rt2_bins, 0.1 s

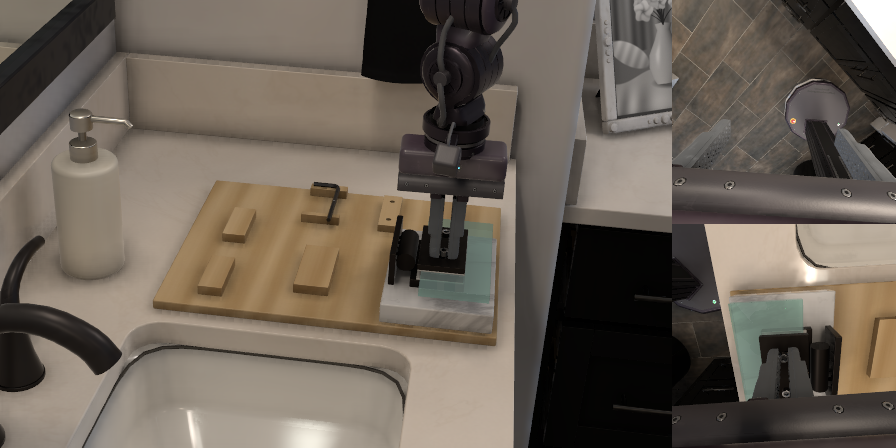R 236 -413 82, 0 0 -100, 80 -60 0, 8. L 343 296 350, 0 0 -100, 0 -100 0, 110. Base. Camera 897 430 697, -46 -74 -49, -86 51 3

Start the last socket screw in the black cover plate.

0 128 128 128 129 128 82 255 128 128 128 128 128 128 0 128 128 128
